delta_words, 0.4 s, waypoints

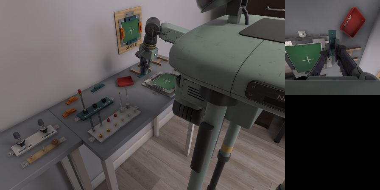R -4 469 895, -17 97 17, -72 -24 66, 11. Base. Camera 567, -2 58 82, 100 3 0

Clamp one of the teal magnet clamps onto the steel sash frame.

R right 72 down 25 away 37 tipnear 1 ccw 1 tipright 1 close 11 B500500500
